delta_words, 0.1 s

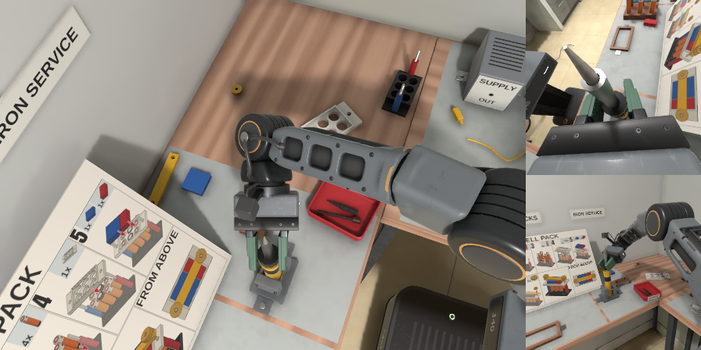R -44 653 154, -2 47 -88, -100 1 3, 33. Camera 828, -7 91 41, 100 8 0

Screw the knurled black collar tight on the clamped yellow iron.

R left 2 cw 15 close 5
